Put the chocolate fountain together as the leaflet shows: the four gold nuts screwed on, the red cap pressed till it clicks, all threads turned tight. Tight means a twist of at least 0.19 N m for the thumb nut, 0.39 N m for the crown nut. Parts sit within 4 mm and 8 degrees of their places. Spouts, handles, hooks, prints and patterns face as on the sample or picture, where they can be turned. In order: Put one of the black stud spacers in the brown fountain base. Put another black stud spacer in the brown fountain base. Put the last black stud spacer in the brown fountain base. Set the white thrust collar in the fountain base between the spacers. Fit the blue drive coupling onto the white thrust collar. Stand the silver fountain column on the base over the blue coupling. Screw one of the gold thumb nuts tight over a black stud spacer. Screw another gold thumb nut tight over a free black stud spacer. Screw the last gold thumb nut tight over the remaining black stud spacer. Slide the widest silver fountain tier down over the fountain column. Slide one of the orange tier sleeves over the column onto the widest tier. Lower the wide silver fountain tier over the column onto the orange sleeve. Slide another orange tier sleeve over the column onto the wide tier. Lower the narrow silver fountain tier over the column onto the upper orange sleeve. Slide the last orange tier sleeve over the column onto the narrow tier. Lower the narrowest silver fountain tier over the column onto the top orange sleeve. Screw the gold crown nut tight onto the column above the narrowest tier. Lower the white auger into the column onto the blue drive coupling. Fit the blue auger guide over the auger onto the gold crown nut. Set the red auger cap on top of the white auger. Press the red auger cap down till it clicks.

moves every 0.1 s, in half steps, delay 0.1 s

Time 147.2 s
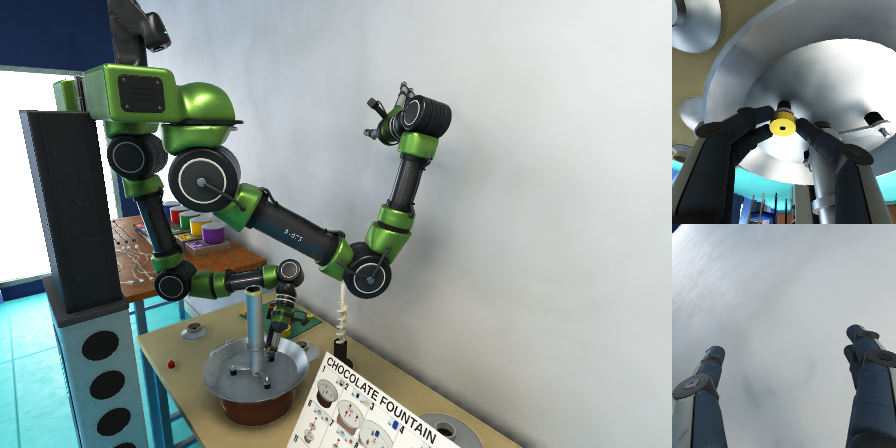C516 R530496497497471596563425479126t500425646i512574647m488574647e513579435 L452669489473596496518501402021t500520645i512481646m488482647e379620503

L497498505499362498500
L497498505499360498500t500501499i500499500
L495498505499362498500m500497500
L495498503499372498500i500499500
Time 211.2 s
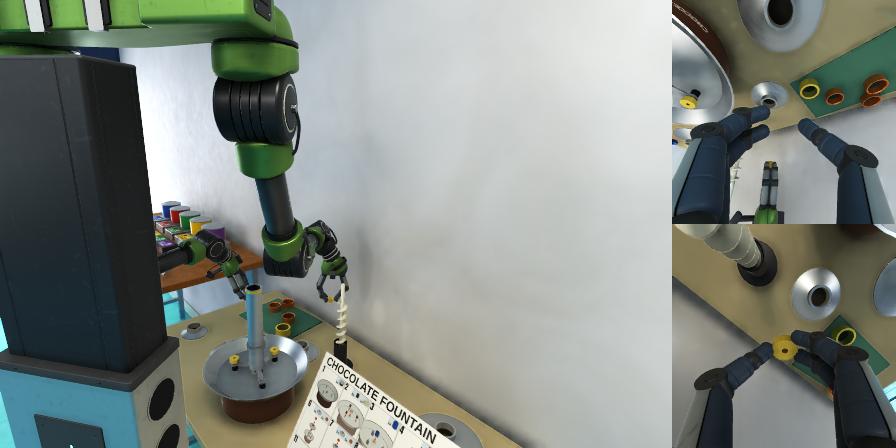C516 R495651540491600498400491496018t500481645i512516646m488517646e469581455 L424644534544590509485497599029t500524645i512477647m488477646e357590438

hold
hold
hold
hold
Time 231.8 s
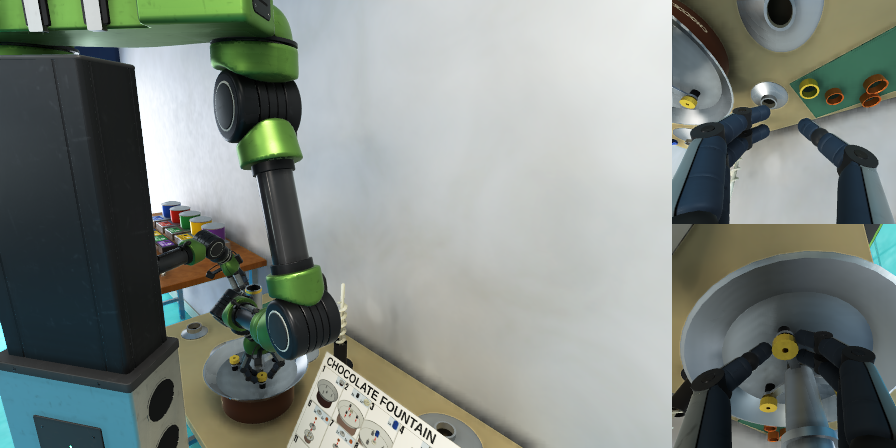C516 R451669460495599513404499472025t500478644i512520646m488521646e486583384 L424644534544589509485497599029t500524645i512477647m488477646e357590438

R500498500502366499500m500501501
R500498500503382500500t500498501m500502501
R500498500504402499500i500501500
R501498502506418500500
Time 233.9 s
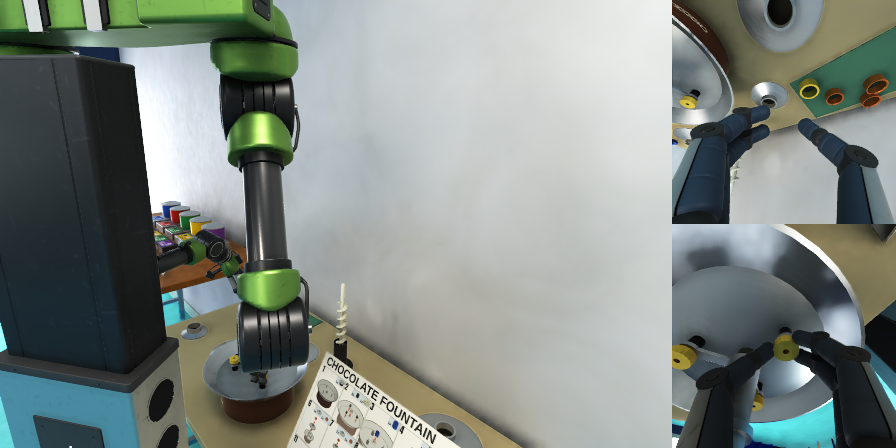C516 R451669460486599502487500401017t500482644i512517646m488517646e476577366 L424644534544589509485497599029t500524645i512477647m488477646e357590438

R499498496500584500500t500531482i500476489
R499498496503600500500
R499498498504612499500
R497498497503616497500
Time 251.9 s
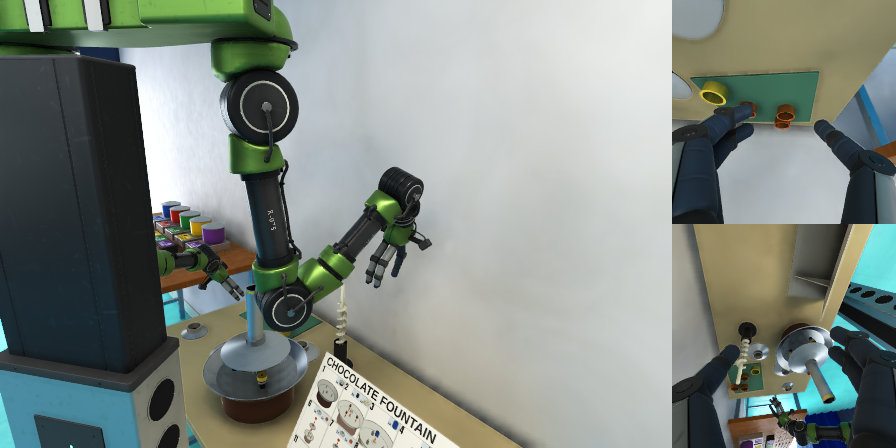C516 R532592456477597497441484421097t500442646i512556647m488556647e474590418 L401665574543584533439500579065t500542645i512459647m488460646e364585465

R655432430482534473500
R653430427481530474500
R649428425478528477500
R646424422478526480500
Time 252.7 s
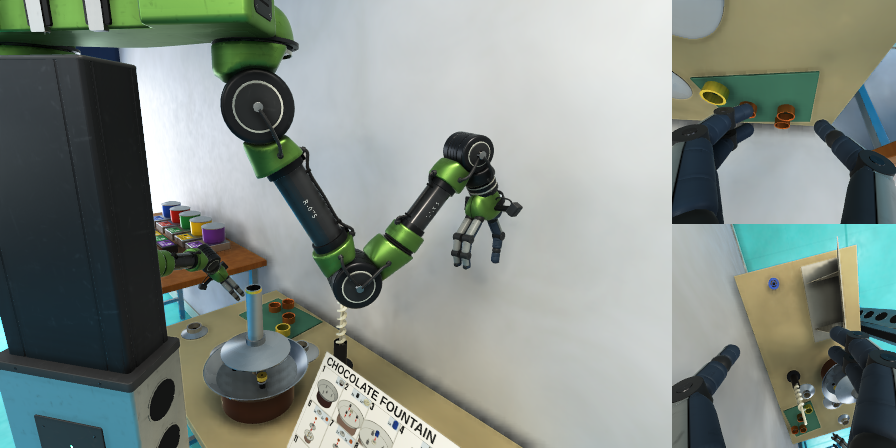C516 R579570433497598482415488448097t500442646i512556647m488556647e510578423 L402664574543584533439500579065t500542645i512459647m488460646e364585465

R616398402469524492500
R607392397468524493500
R597388395468524496500
R586390397468522496500
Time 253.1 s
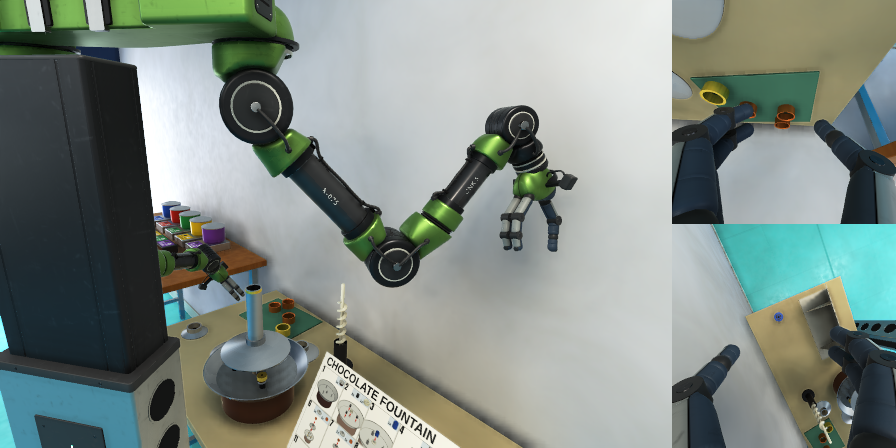C516 R598556418498594467408485463097t500442646i512556647m488556647e527565422 L402664574543584533439500579065t500542645i512459647m488460646e364585465

R575396403471520496500
R561414420473516496500
R544434440481512495500
R523460462487506497500
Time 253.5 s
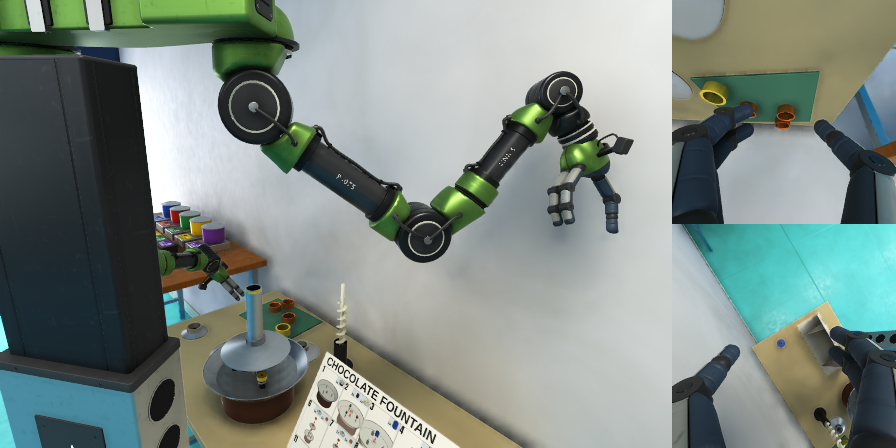C516 R610542404495589455405482475097t500442646i512556647m488556647e540551419 L402664574543584533439500579065t500542645i512459647m488460646e364585465

R510478481
R502490490496500498500
hold
hold
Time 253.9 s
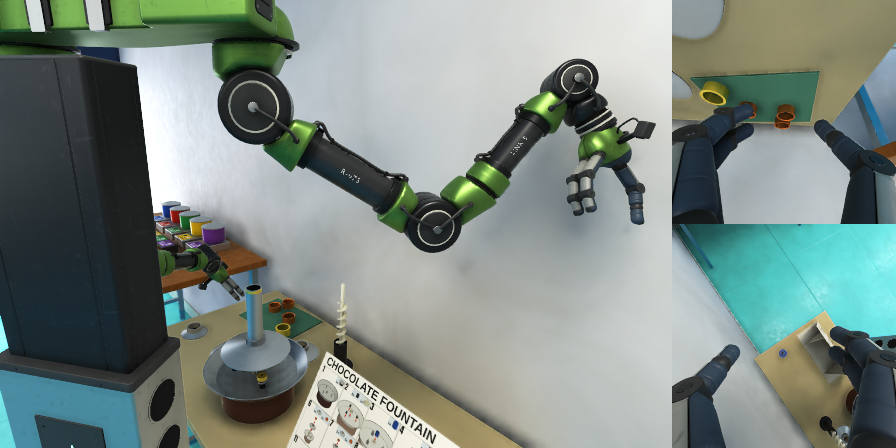C516 R615535398494586449404481480097t500442646i512556647m488556647e542547419 L402665574543584533439500579065t500542645i512459647m488460646e364585465

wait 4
R495496497
hold
hold
hold
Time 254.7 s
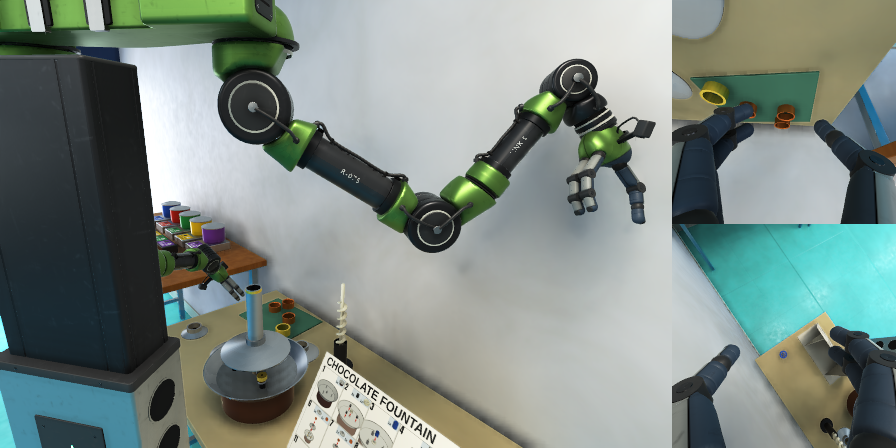C516 R615535398494585448404481480097t500442646i512556647m488556647e542547419 L402664574543584533439500579065t500542645i512459647m488460646e364585465

R496498498
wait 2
B502502497
B506510487
B514520472
B522531457
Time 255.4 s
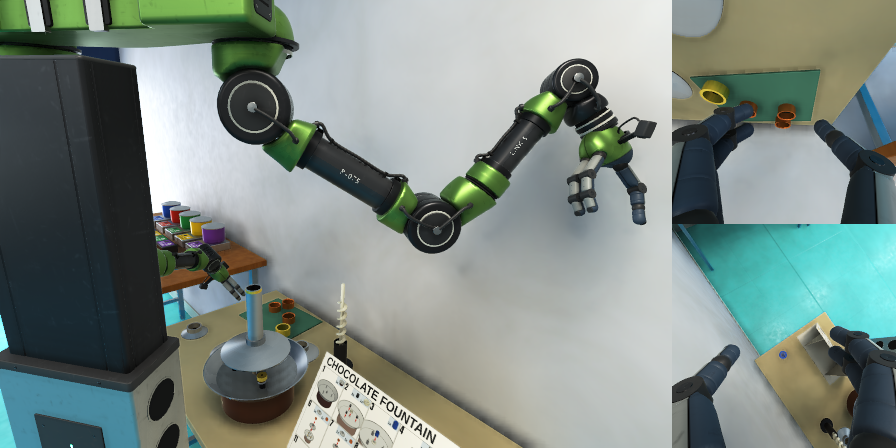C516 R614535396493585448404481481097t500442646i512556647m488556647e541547418 L403664575543584533440500580065t500542645i512459647m488460646e364585467

B529539446
B534546437
B537551430
B539553425
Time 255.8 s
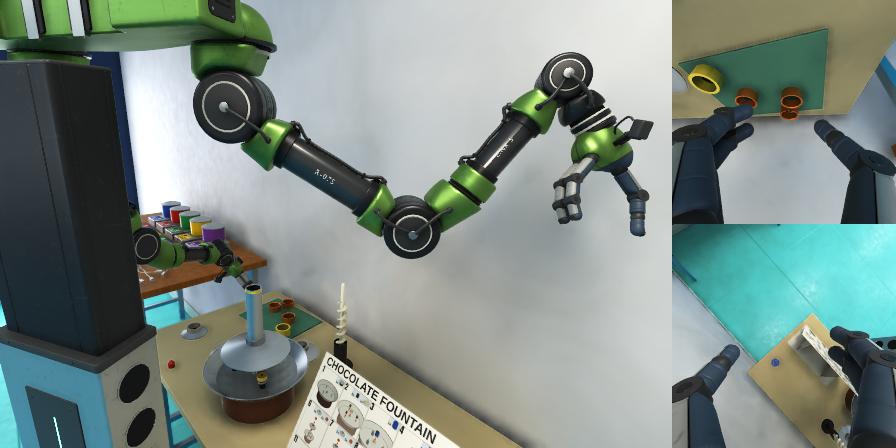C516 R597535380486585450402481496097t500442646i512556647m488556647e529547412 L415664588548584526453500588065t500542645i512459647m488460646e361585487

B540552425
B539550428
B535546435
B529540443
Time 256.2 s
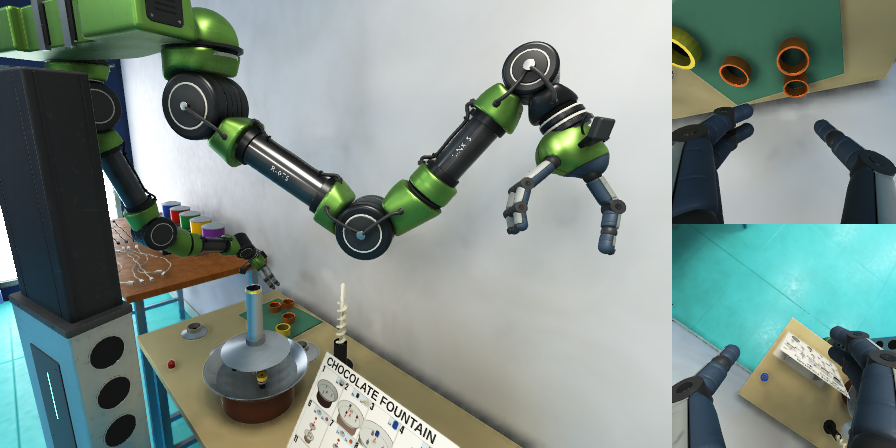C516 R573534363477585453403481515097t500442646i512556647m488556647e511547406 L434664601552584516470500596065t500542645i512459647m488460646e362585515

B523531455
B515522469
B508512484
hold
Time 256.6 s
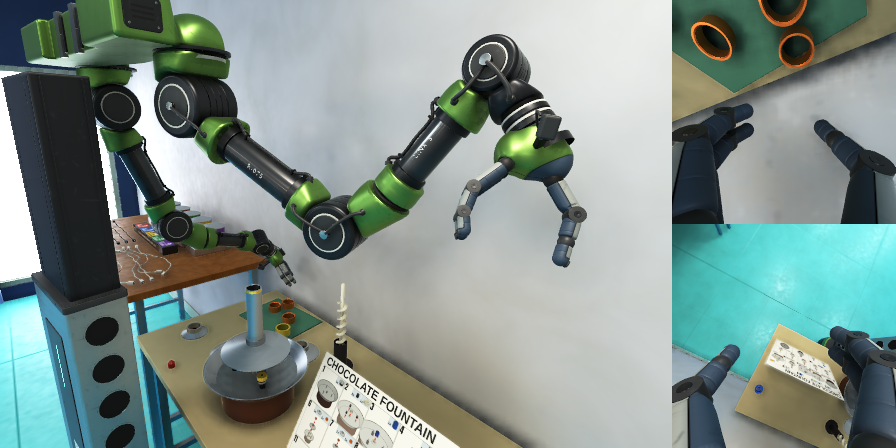C516 R550534352469585458407482530097t500442646i512556647m488556647e498547405 L453665610554584507486500599065t500542645i512459647m488460646e366585533

hold
hold
hold
hold
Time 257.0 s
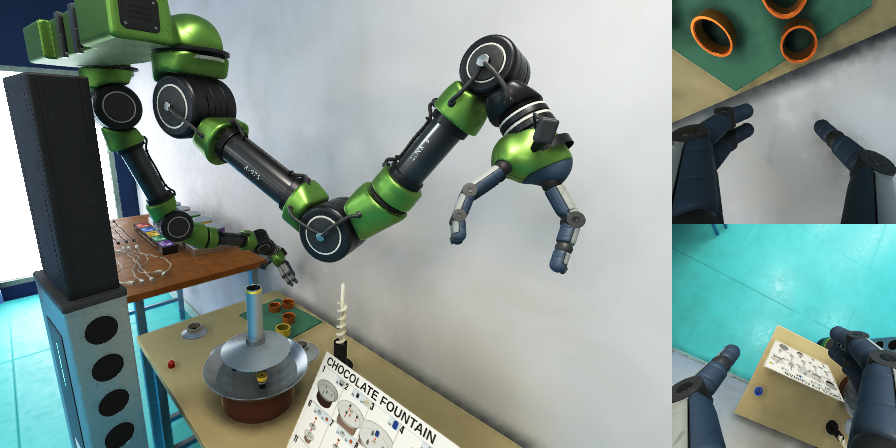C516 R550535350469585458407481531097t500442646i512556647m488556647e497547404 L454664609554584507487500599065t500542645i512459647m488460646e366585534

hold
hold
hold
hold
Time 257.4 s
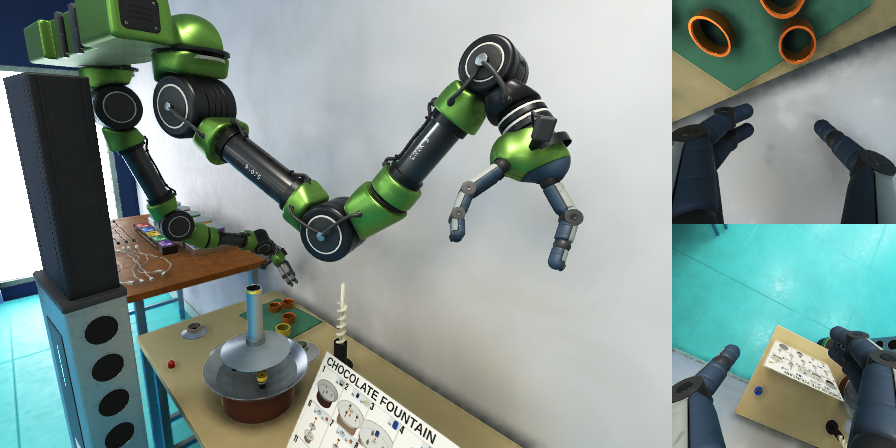C516 R550535351469585458407481531097t500442646i512556647m488556647e498547405 L454665610554584507487500599065t500542645i512459647m488460646e367585534

hold
L498498499
hold
hold
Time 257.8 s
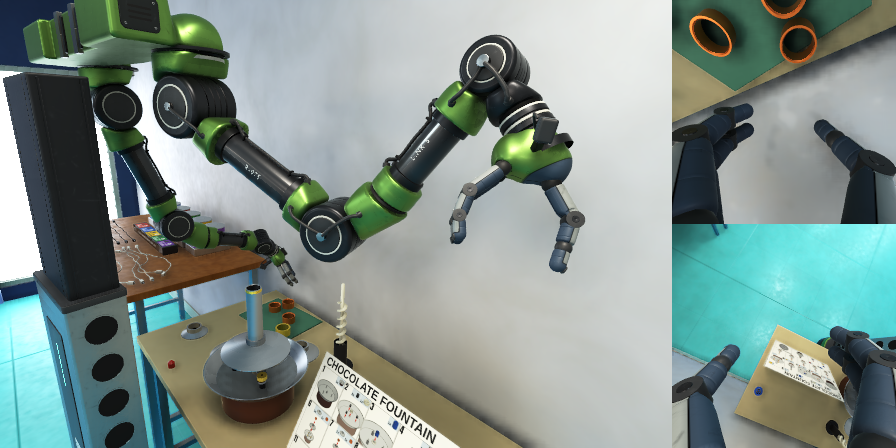C516 R550535350469585458407481531097t500442646i512556647m488556647e498547405 L454664609554584507487500599065t500542645i512459647m488460646e367585534

R496498501 L497500501
R496508499e500510500 L496510499e502510501
R496526499e500526500 L498526499e502528501
R496546499e499546502 L498546499e502544501
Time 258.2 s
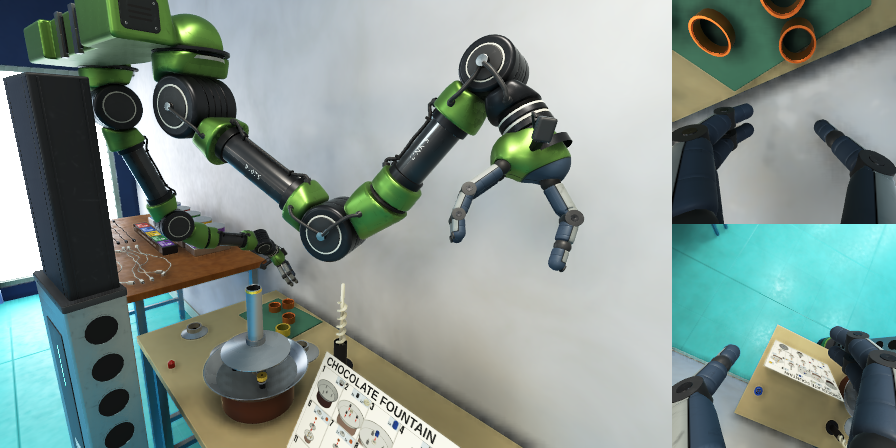C516 R550535351469585458407481531097t500442646i512556647m488556647e498547405 L454665610554584507487500599065t500542645i512459647m488460646e367585534

R496562499e497560501 L498562499e505554504
R496568501e497566503 L498568499e507556505
R496564501e497562501 L498564499e503556503
R496558501e499558502 L496560499e502556501
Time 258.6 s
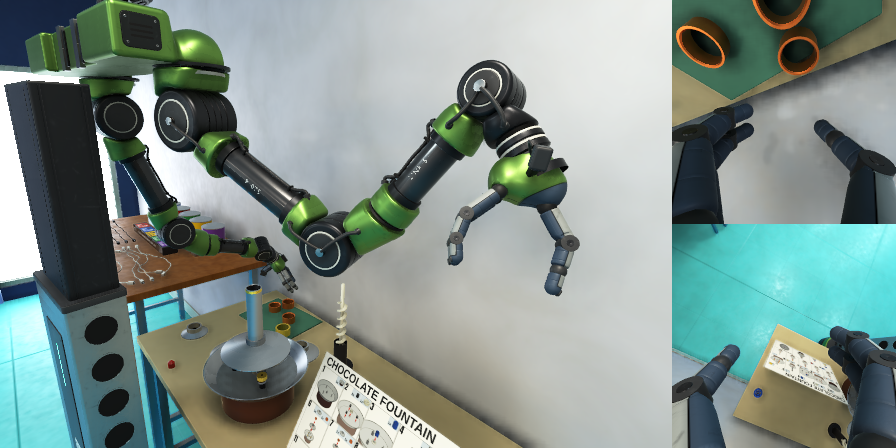C516 R550544351469585458407481531097t500442646i512556647m488556647e497555405 L454673609554584507487500599065t500542645i512459647m488460646e367593534

R496550499e503552499 L496550499e500556500
R496536499e507544498 L496538499e497554497
hold
hold
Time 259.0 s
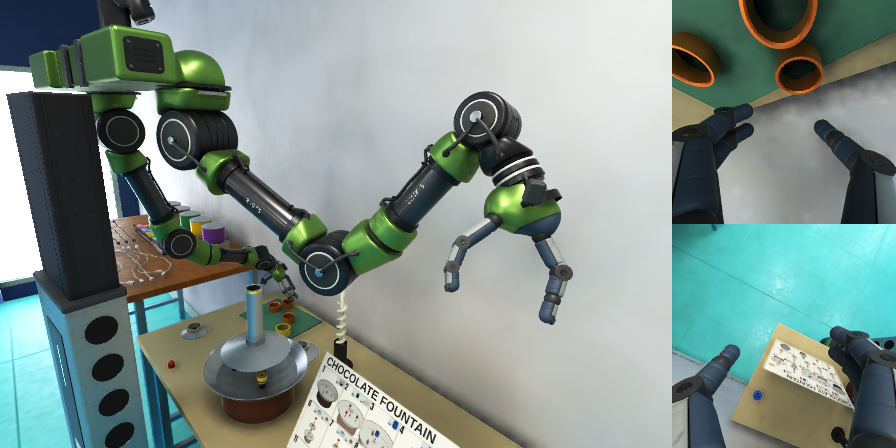C516 R550552351469585458407481531097t500442646i512556647m488556647e497564405 L454682609554584507487500599065t500542645i512459647m488460646e367601534

hold
R496500501 L497500501
hold
hold
hold
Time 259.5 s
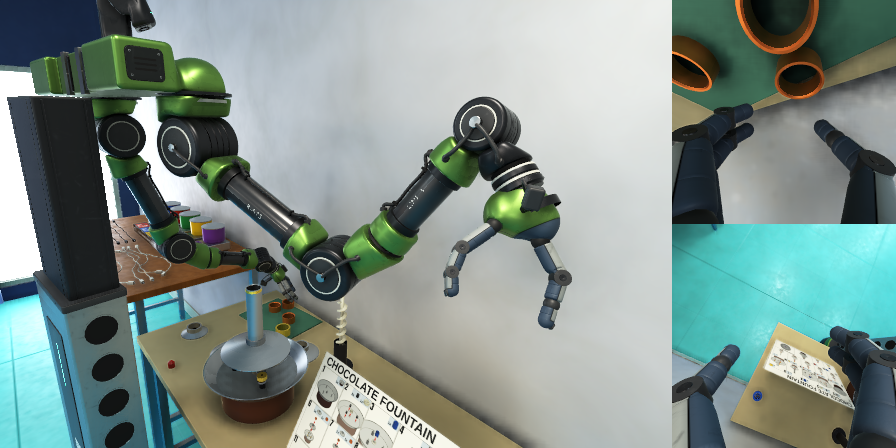C516 R550553351469585458407481531097t500442646i512556647m488556647e498566405 L454683609554584507487500599065t500542645i512459647m488460646e367604534

L489494502500498500500
L478490507
L466486513500496500500
L459488515500494500500
L464500510
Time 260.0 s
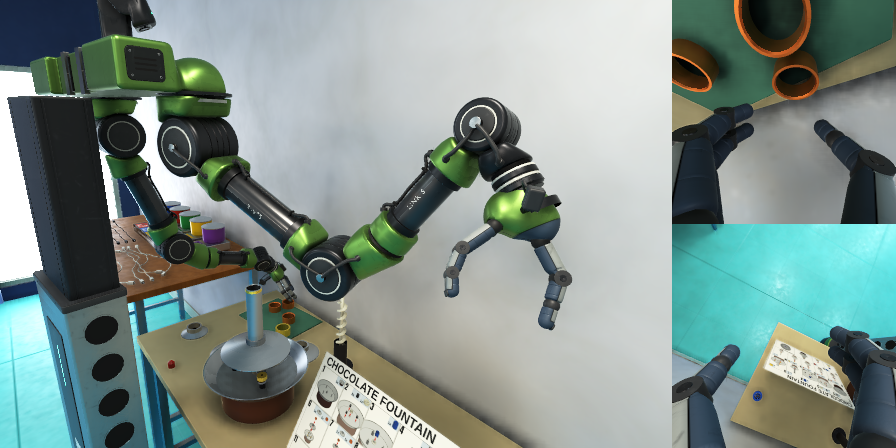C516 R550554351469585458407481531097t500442646i512556647m488556647e498566405 L452682610554584508486500599065t500542645i512459647m488460646e365604533

L476510506
L489512502
L496510501
hold
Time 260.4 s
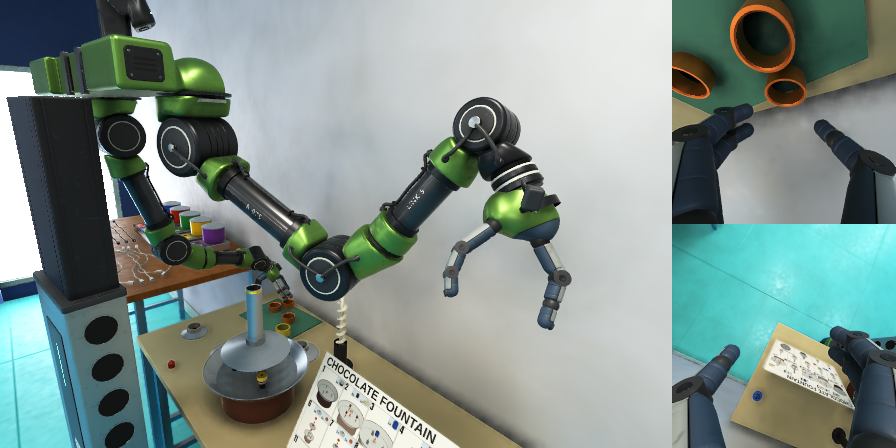C516 R549554351469585458407481531097t500442646i512556647m488556647e498566405 L447682612554584509484500599065t500542645i512459647m488460646e363605532

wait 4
L497498501
hold
hold
hold
L498510499t500496500i500504500m500503500
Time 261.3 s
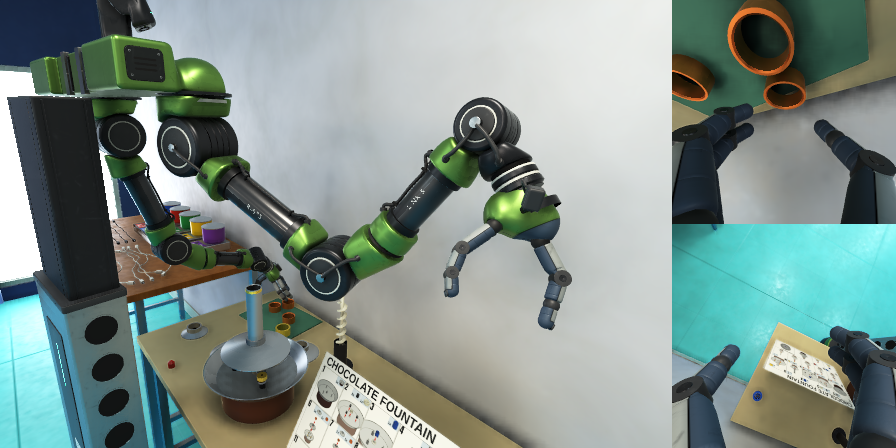C516 R550554351469585458407481531097t500442646i512556647m488556647e498566405 L447683612553584509484500599065t500542645i512459647m488460646e363605533

L498524499i500503500
L498542499t500497500i500503500m500503500
L497552501t500496500i500503500m500503500
L498550499t500491499i500507499m500507499
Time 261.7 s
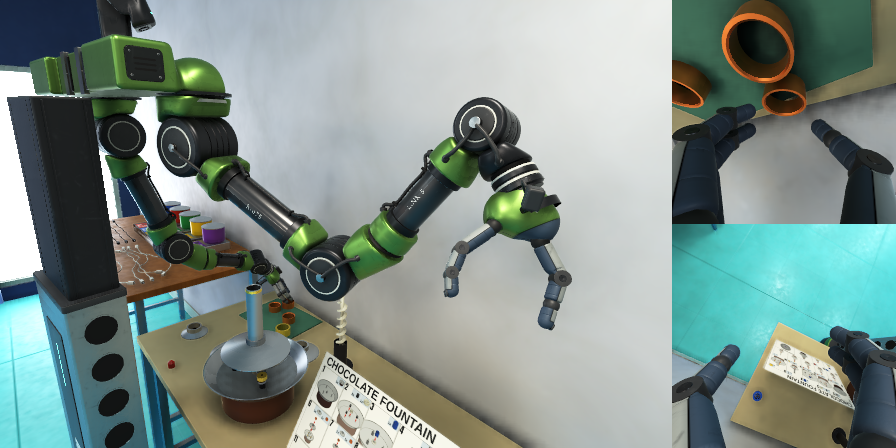C516 R550554351469585458407481531097t500442646i512556647m488556647e498566405 L447686612553584509484500599059t500539645i512462647m488462646e364604534

L498540499t500500501i500501500m500501500
L498526499t500502500
hold
hold
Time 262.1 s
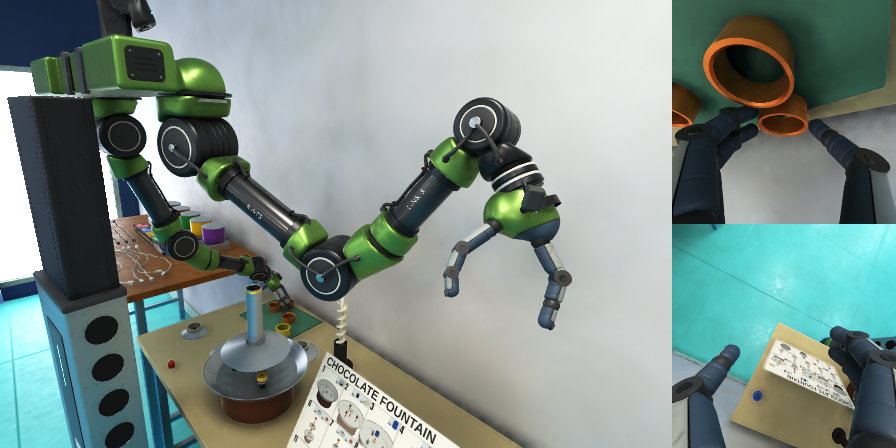C516 R550554351469585458407481531097t500442646i512556647m488556647e498566405 L448694612553584509484500599055t500537646i512464647m488464646e368603537

Lt500501500
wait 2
Lt500495500i500505500m500505500
L496500499
Lt500495500i500505500
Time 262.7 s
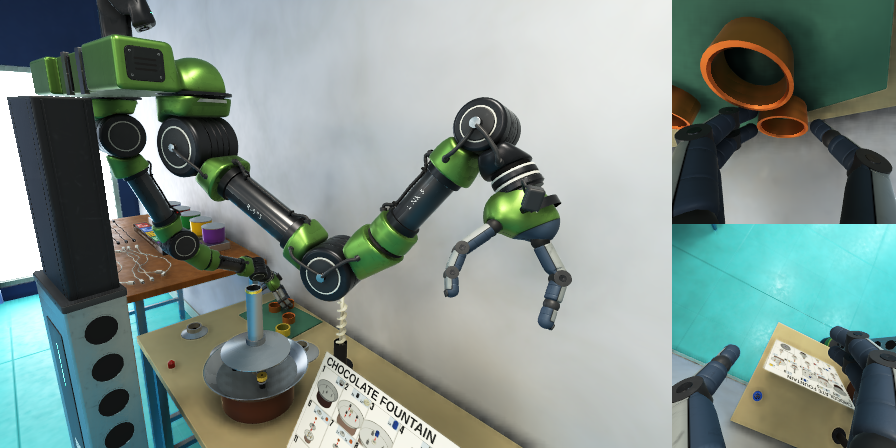C516 R550554351469585458407481531097t500442646i512556647m488556647e498566405 L448694612553584509484500599053t500536645i512465647m488465646e368603537

Lt500495500i500505500m500505500
Lt500500501i500501500m500505500
L497498501t500499500m500501500
L497490501t500494499i500505499m500503500
L497478501t500488497i500508498m500506499
L498470499t500485496i500511498m500509498
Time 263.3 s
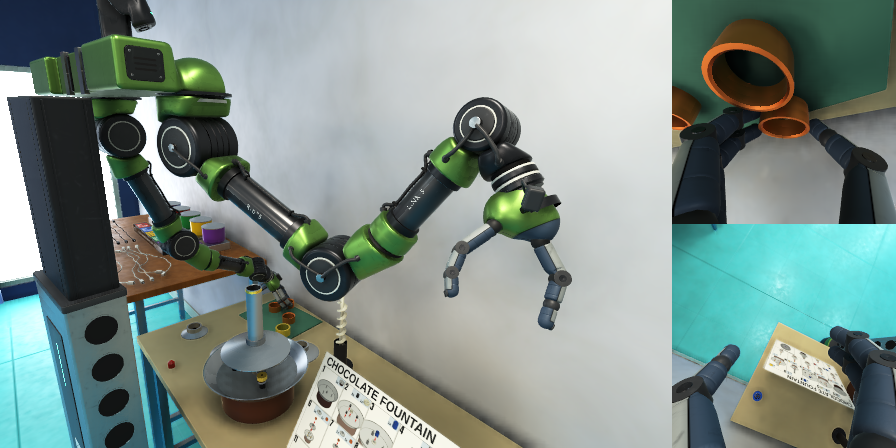C516 R550554351469585458407481531097t500442646i512556647m488556647e498566405 L447694612553584509484500599048t500534646i512468647m488469647e368603537

L498468499t500487497m500510498
L498474499t500487497i500512498m500511498
hold
L498492499
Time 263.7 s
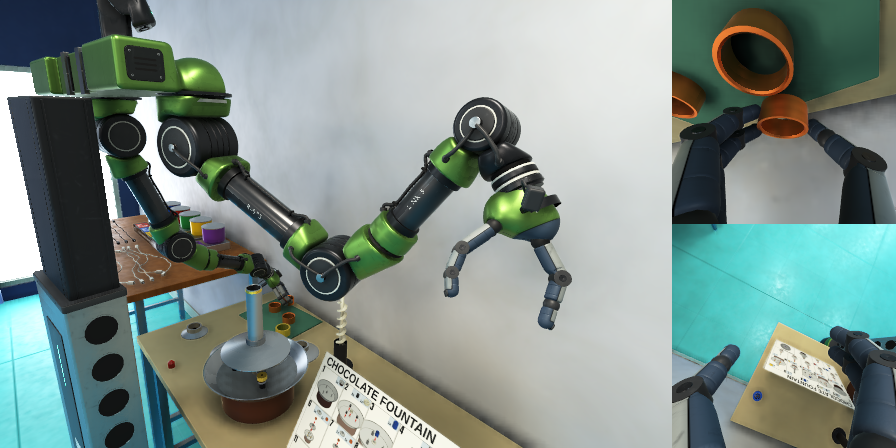C516 R550554351469585458407481531097t500442646i512556647m488556647e498566405 L447690612553584509484500599045t500531645i512468647m488469647e366604535

L498496499501500498500
L498498499
hold
hold
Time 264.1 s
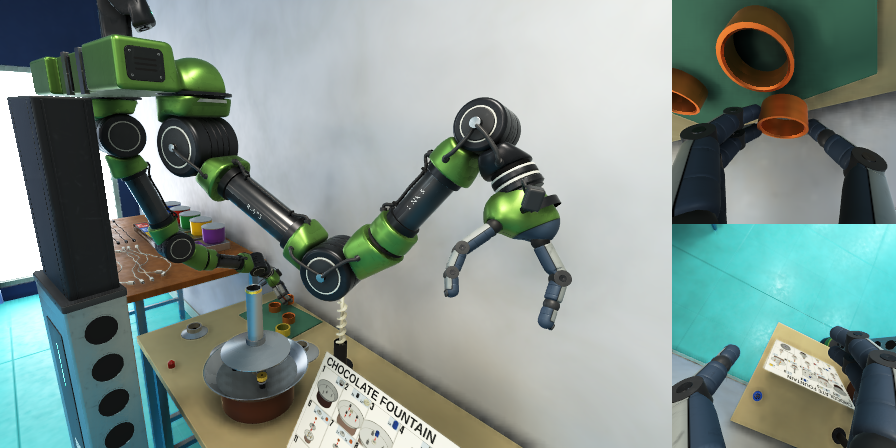C516 R550554351469585458407481531097t500442646i512556647m488556647e498566405 L447689612554584509484500599045t500531645i512468647m488469647e365604535

L497486497
L498470493502500501500
L499446480504502499500
L498424463
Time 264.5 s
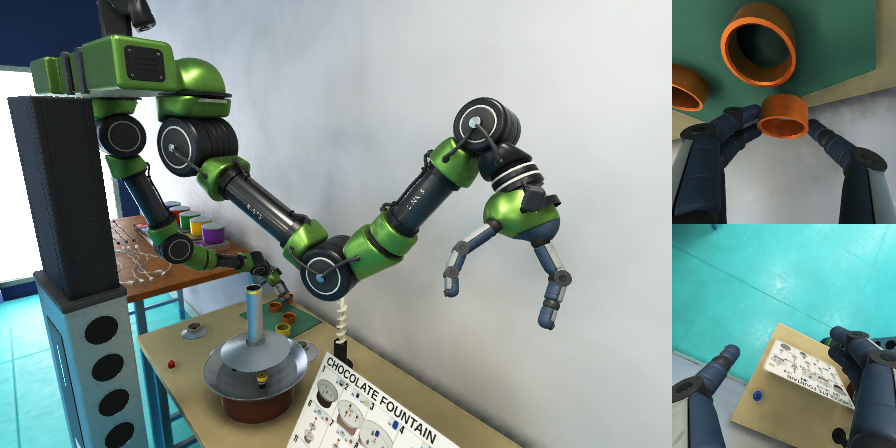C516 R550554351469585458407481531097t500442646i512556647m488556647e498566405 L448687612554584509484499599045t500531645i512468647m488469647e365604534

L497404437504506499500
L498392412504508499500
L496388388503510499500
L496388375503512499500
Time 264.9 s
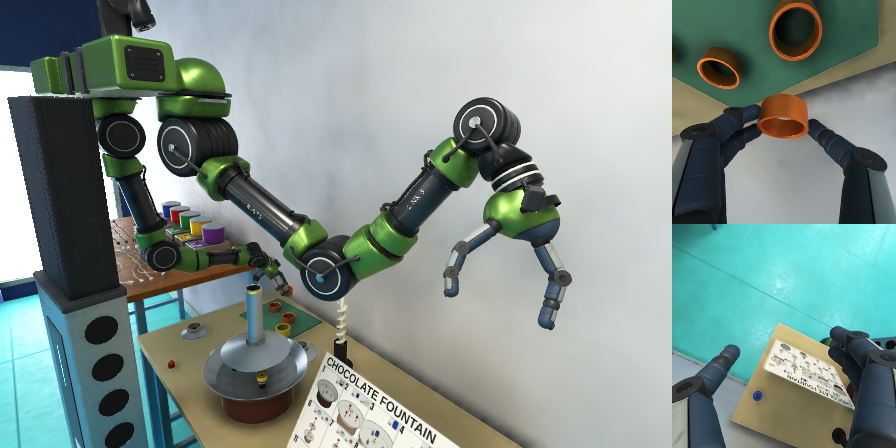C516 R550554351469585458407481531097t500442646i512556647m488556647e498566405 L448672602554584510487497599045t500531645i512468647m488469647e357607525

L495392366501514498500
L496394363500514500500
L496398358498516499500
L496400358496516499500
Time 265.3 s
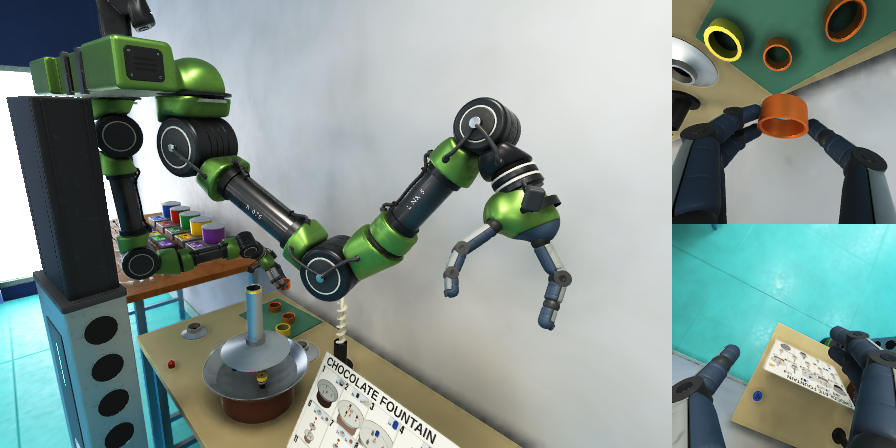C516 R550554350469585458407481531097t500442646i512556647m488556647e498566405 L447656581555583508493495600045t500531645i512468647m488469647e346609514

L496402358496516499500
L494402358496516499500
L495402356496516499500
L495402356496518499500
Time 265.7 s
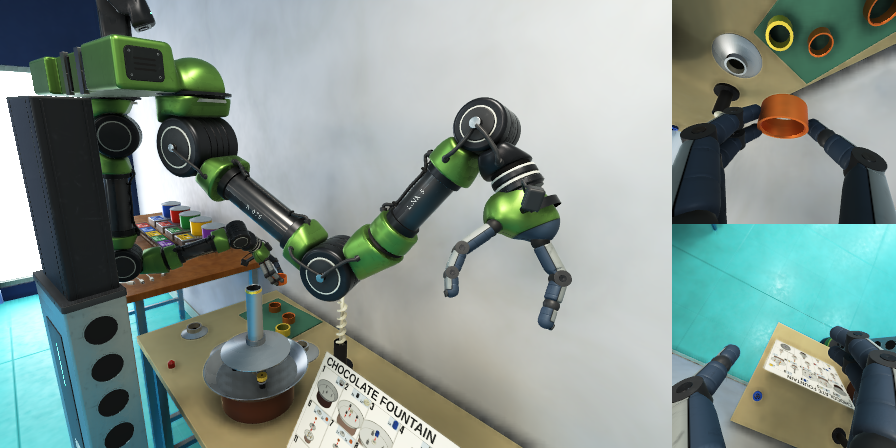C516 R550554351469585458407481531097t500442646i512556647m488556647e498566405 L447642562555583503500496600045t500531645i512468647m488469647e337609510

L495404356496518499500
L495404356494518498500
L493406355494518498500
L493406355494518498500
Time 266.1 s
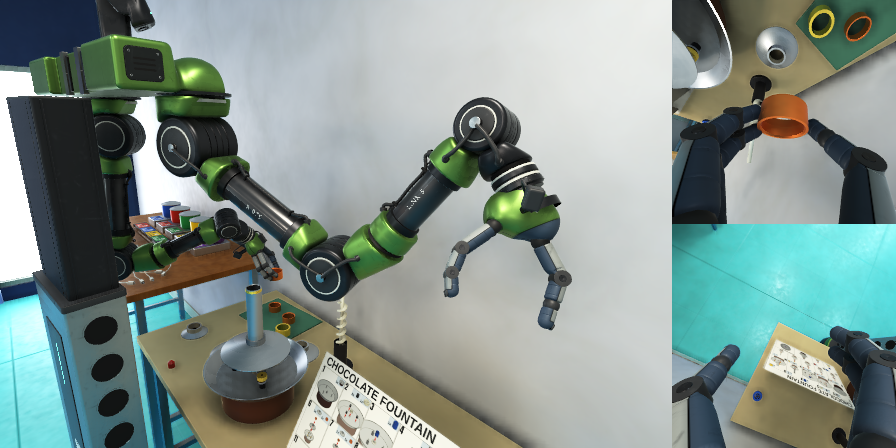C516 R550554351469585458407481531097t500442646i512556647m488556647e498566405 L446625537556583496510498599045t500531645i512468647m488469647e333609511

L493406355495520496500
L494406353495520496500
L494408353495520496500
L492412351494520498500
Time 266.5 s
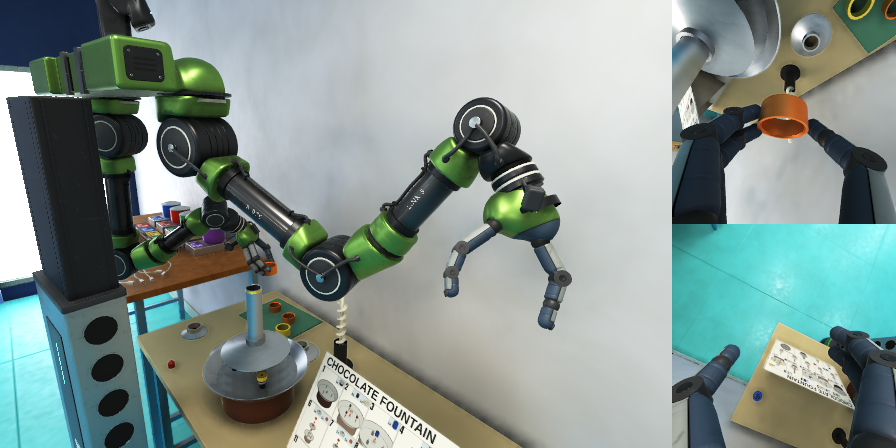C516 R550554351469585458407481531097t500442646i512556647m488556647e498566405 L446611514556582489520500598045t500531645i512468647m488469647e336609513

L491416348494520498500
L492426346496520501500
L492452352498518506500
L495484366502514511500
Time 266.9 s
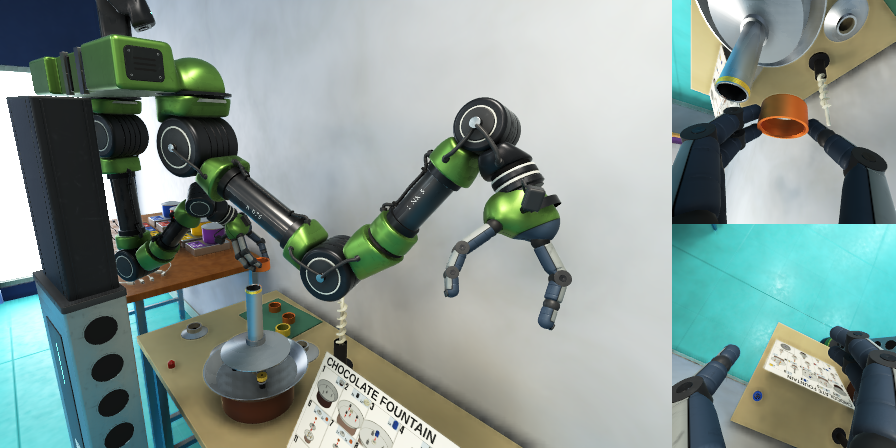C516 R550554351469585458407481531097t500442646i512556647m488556647e498566405 L445598491555581481530501595045t500531645i512468647m488469647e346609511

L496516405503510510500
L496536445502506507500
L496532477
L496522494
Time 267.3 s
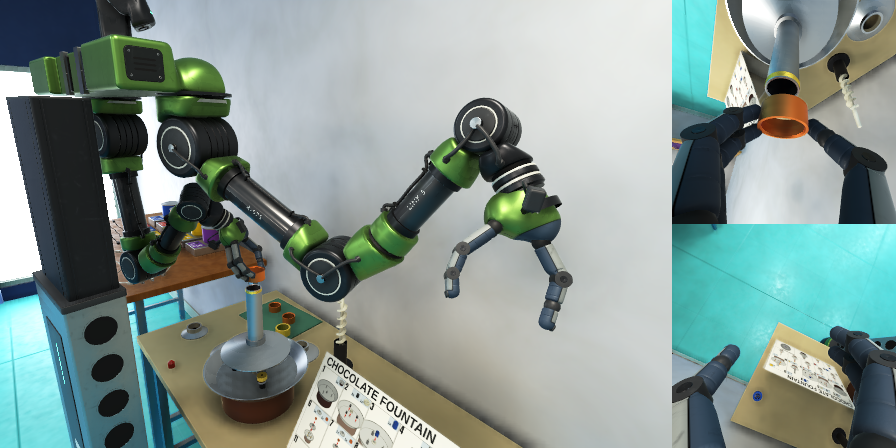C516 R550554350469585458407481531097t500442646i512556647m488556647e498566405 L444600476550584480535502594045t500531645i512468647m488469647e354608506

hold
L498502499
hold
hold
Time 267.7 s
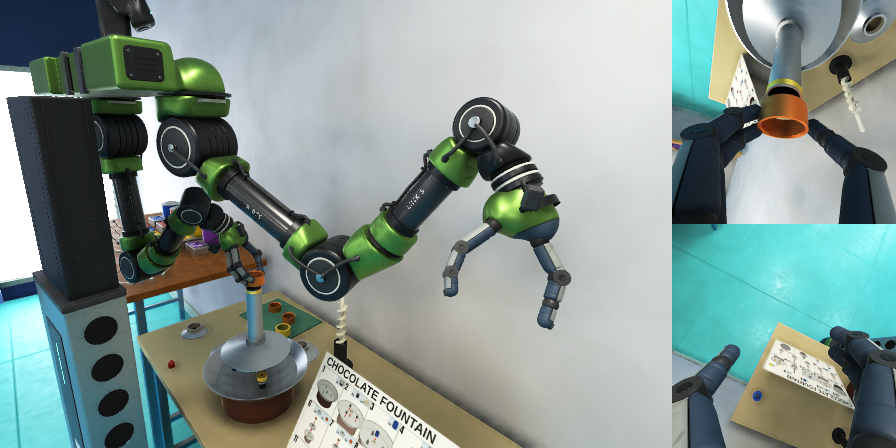C516 R550554351469585458407481531097t500442646i512556647m488556647e498566405 L444602476550584479535502594045t500531645i512468647m488469647e353609507

Lt500488498i500512497m500512497
hold
L494502500
L489508500
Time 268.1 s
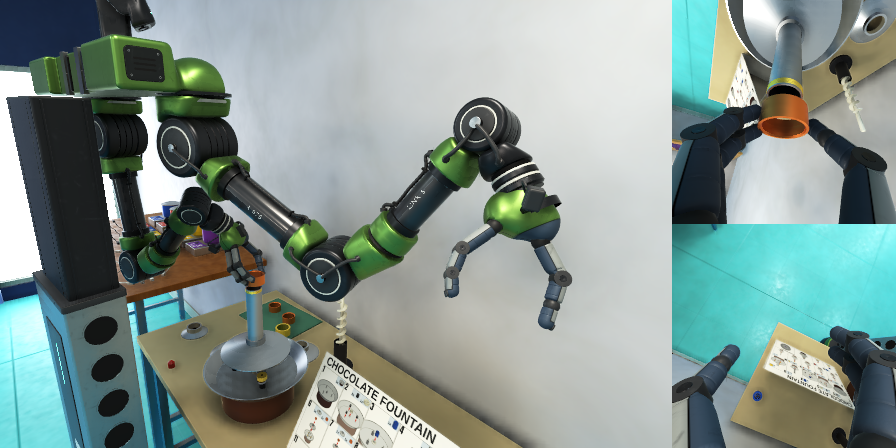C516 R550554351469585458407481531097t500442646i512556647m488556647e498566405 L444602476550584479535502594045t500532645i512469646m488470646e353609507

L489510500
hold
hold
hold
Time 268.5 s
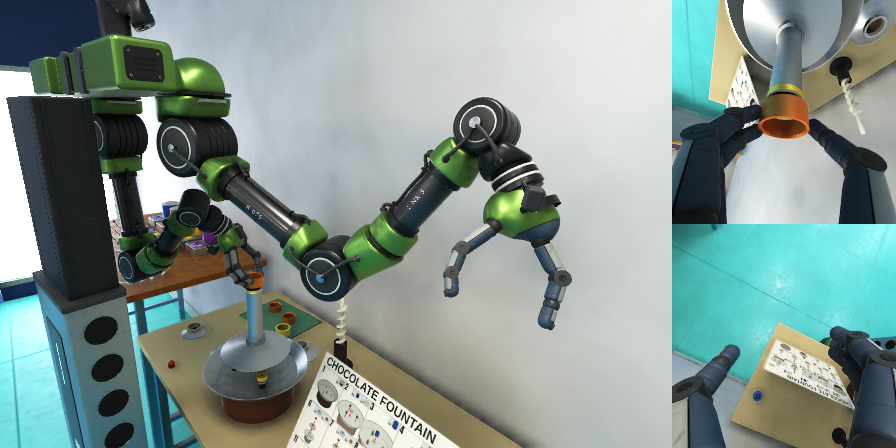C516 R550554351469585458407481531097t500442646i512556647m488556647e498566405 L443604476550584479535502594045t500532645i512469646m488470646e351609508

hold
L496508499
L494518498
L494528498
L496536501
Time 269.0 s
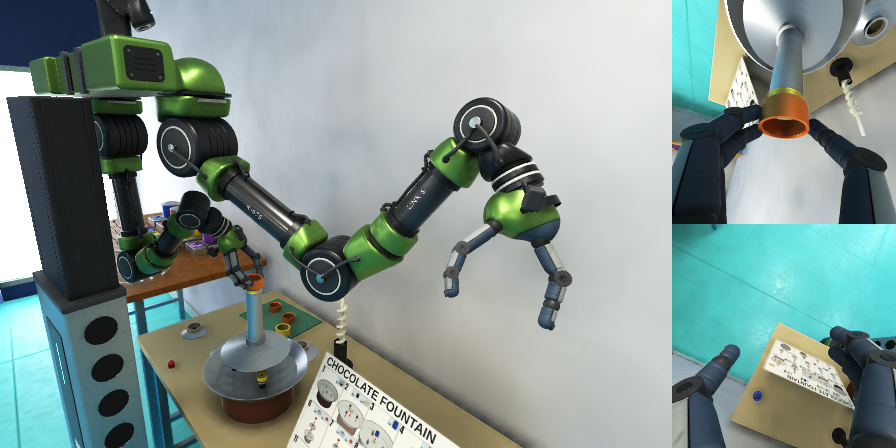C516 R550554351469585458407481531097t500442646i512556647m488556647e498566405 L443605476550584479535502594045t500532645i512469646m488470646e350609508

L496556501
L497576501
L497594501
L497604501
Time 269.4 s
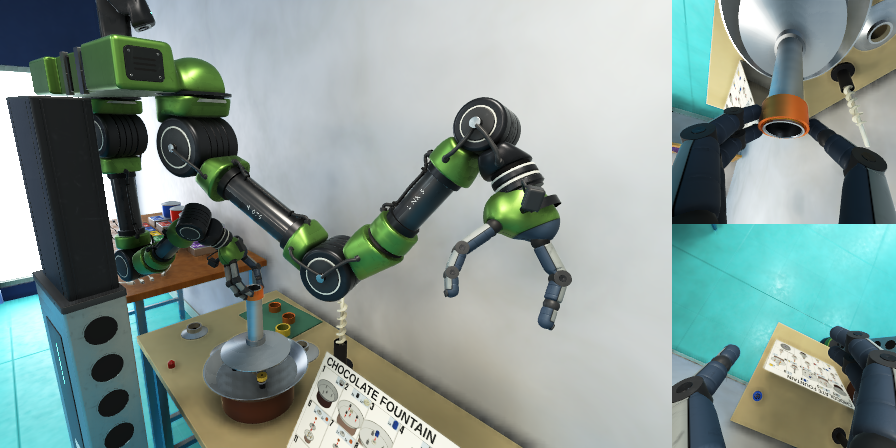C516 R550554351469585458407481531097t500442646i512556647m488556647e498566405 L443614476550584479535502594045t500532645i512469646m488470646e346609511

L496608501500500500500
L496608501
L496602501
L496592501
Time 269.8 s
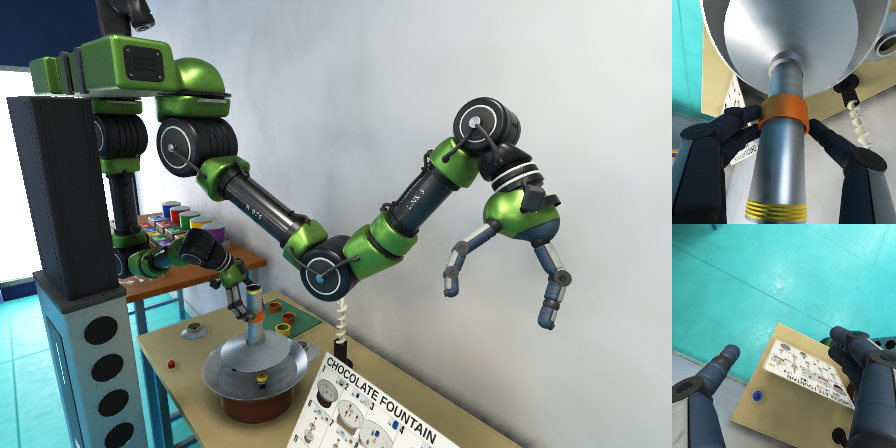C516 R550554351469585458407481531097t500442646i512556647m488556647e498566405 L443631476550584480535502594045t500532645i512469646m488470646e340609515

L496572501
L496552501
hold
hold
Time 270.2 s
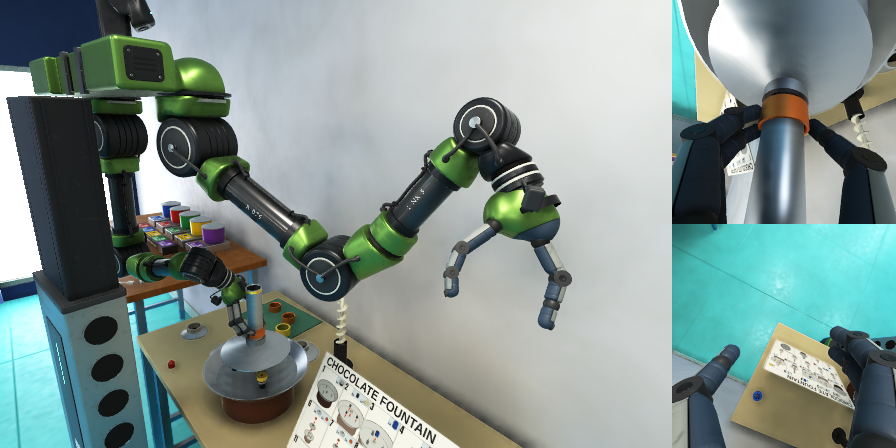C516 R550554351469585458407481531097t500442646i512556647m488556647e498566405 L443642476550584480535502594045t500532645i512469646m488470646e337609517

L498504499
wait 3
Lt500493499i500505499m500505499
L497502501t500499500i500501500m500501500
Lt500502500i500498500m500498500
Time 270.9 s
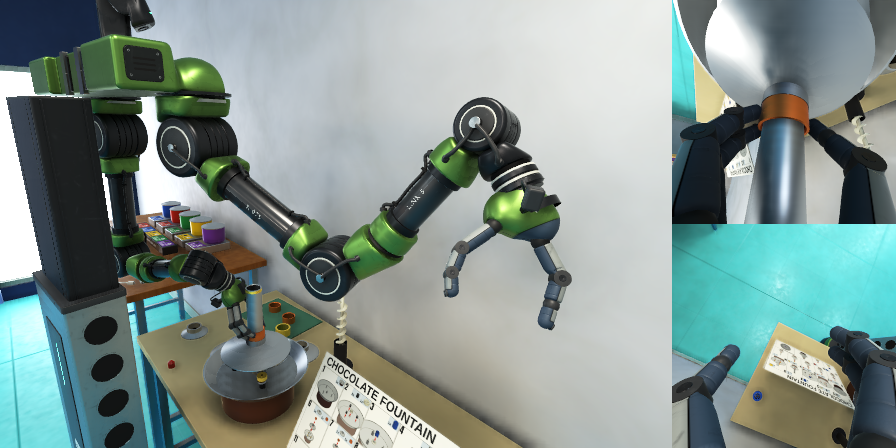C516 R550554351469585458407481531097t500442646i512556647m488556647e498566405 L443644476550584480535502594045t500532645i512469646m488470646e337609517

Lt500503500i500497500m500497500
L496498499t500504500i500496500m500496500
L498494499t500508500i500493500m500492500
L498478499t500515500i500485500m500484500
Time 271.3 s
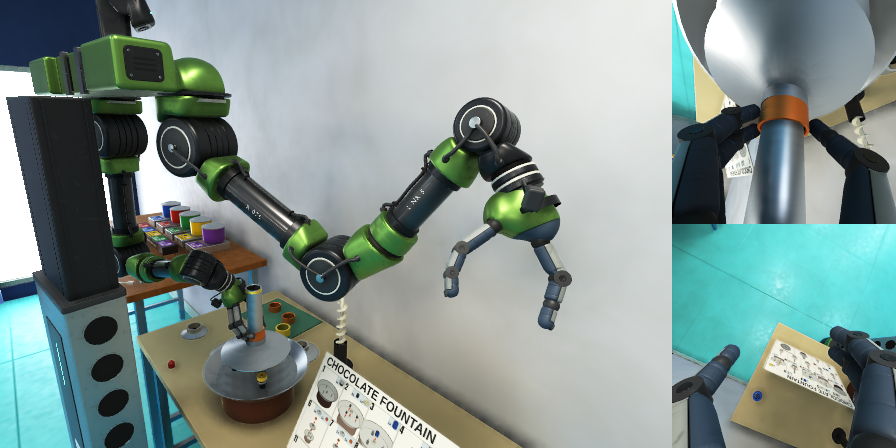C516 R550554351469585458407481531097t500442646i512556647m488556647e498566405 L443644476549584480535502594051t500535645i512466647m488467646e337609517

L495466502t500522500i500478500m500478500
L476458515503504497500t500518500i500481500m500481500
L454464534506508496500
L431492562508512496500
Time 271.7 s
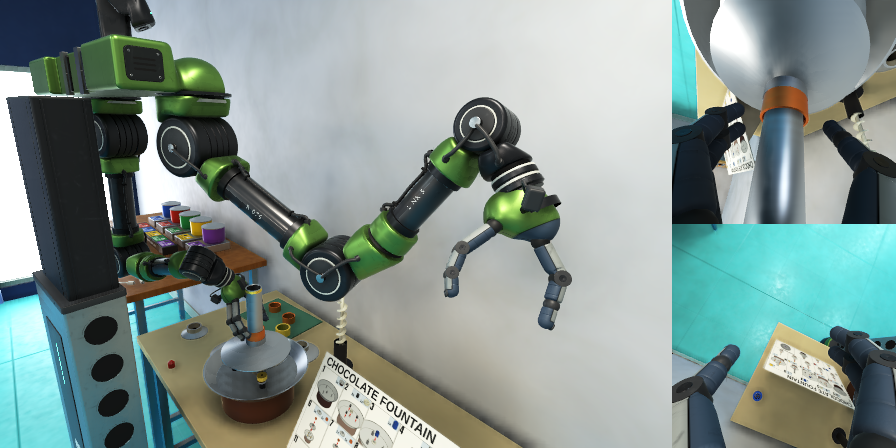C516 R550554351469585458407481531097t500442646i512556647m488556647e498566405 L442640476550584480536502593090t500555646i512447647m488447647e337609517

L417524587510510497500
L411552604509508499500m500499500
L412568613508504501500
L416574614
